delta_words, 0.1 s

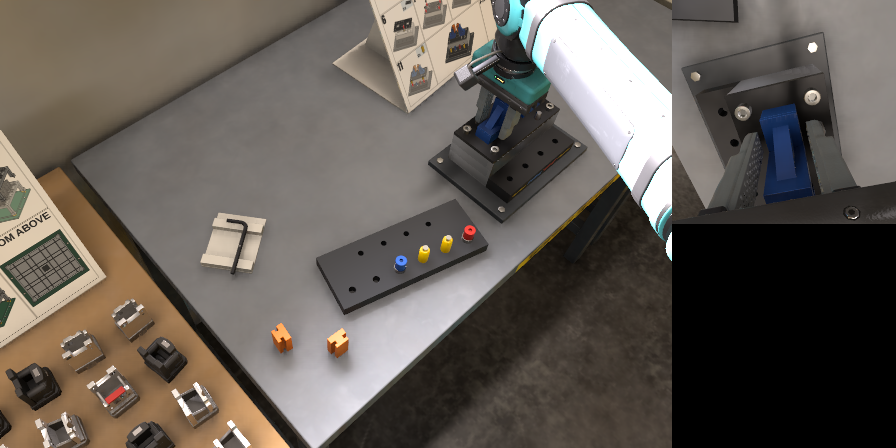R 252 717 655, 0 100 0, -66 0 75, 38. Camera 823, 0 84 54, 100 0 0

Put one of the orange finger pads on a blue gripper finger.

R right 1 up 12
